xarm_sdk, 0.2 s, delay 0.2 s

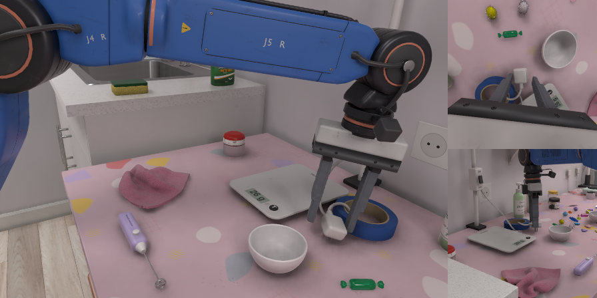R 541 -763 42, -3 13 -99, 0 99 13, 54. Camera 28 -692 365, 90 22 -38, 25 -97 2
arm.set_servo_cartesian([541.2, -762.7, 41.9, 172.3, -1.4, -179.7])
arm.set_gripper_position(360)

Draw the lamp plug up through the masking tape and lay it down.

arm.set_servo_cartesian([541.4, -765.6, 90.2, 173.6, -1.1, -179.8])
